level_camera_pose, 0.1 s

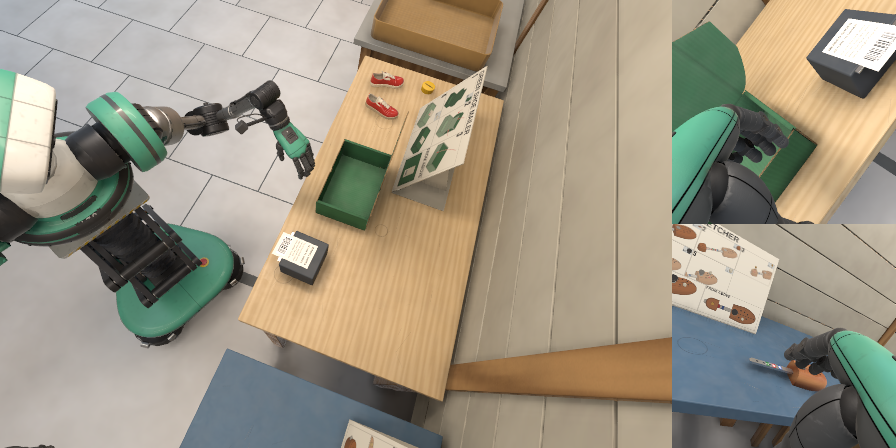R -467 819 -156, 49 85 -18, 63 -49 -59, 96, tips 15 -12 123, 21 106 124, 4 106 125, -13 107 122, -28 104 102. L -64 877 592, 0 100 0, -73 0 68, 72, tips 15 -4 124, 21 -90 125, 4 -91 125, -12 -91 122, -28 -93 108. Base. Camera 1840, 7 91 42, 100 -8 0
R383705211549585482563451441096t500500500i500500500m500500500r500500500l500500500 L484719398500600500427500568072t500500500i500500500m500500500r500500500l500500500 B500500500

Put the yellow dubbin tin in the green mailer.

L484719398500600500427500568063t500501500i500501500m500501500 B500502500
